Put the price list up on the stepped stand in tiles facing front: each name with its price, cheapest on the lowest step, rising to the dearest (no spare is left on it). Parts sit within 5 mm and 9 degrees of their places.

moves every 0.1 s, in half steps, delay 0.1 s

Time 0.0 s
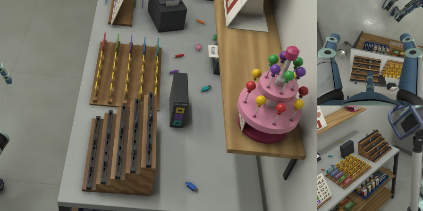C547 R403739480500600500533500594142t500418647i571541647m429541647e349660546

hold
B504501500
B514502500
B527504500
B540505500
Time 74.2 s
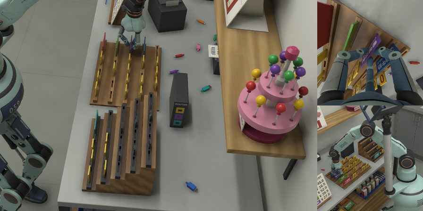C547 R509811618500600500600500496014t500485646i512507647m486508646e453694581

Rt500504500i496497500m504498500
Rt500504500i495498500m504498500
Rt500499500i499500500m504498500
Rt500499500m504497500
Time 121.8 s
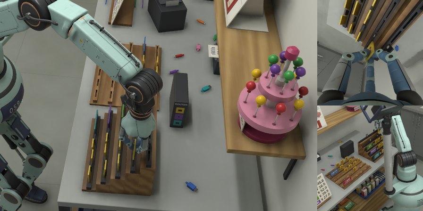C547 R515775459498600501600502499000t500492646i505505644m495505646e447693508

R501512502t501528480
R500506500t501528480
Rt501528480m526476471
R500500500t502528480
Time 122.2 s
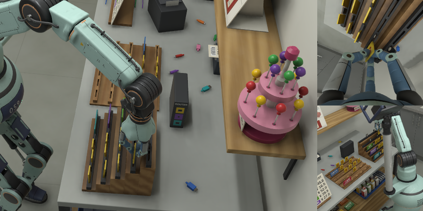C547 R515778459499600500600501499000t500492646i505505644m495505646e448693508

Rt502528480m526476472
Rt502529480
Rt502529480
Rt502529480
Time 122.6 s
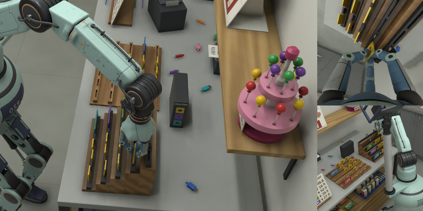C547 R515778459499600500600501499000t500491647i504505644m494504646e448693508

Rt502529480
Rt502529480
R501502502500494500500t502529480
R501504502499488498500t502529480
R501506502499490498500t502529480m526476472
R498508501t502529480
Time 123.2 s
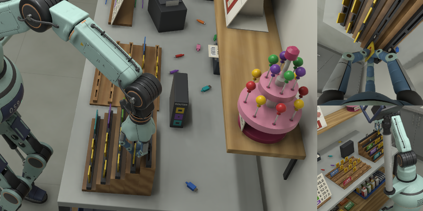C547 R515778460499600500600501504000t500491647i504505644m494504646e447693509

R500510500t502529480
R500512500t502529480
R500516500t502529480
R500518500t502529480
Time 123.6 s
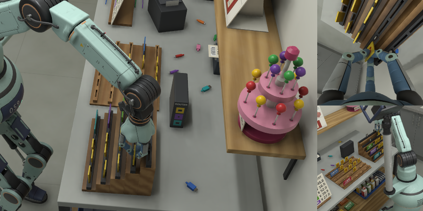C547 R515781460500600500600500505000t500491647i504505644m494504646e448693508

R500516500t502529480
R500512500t502529480
R500506500t502529480
Rt502529480
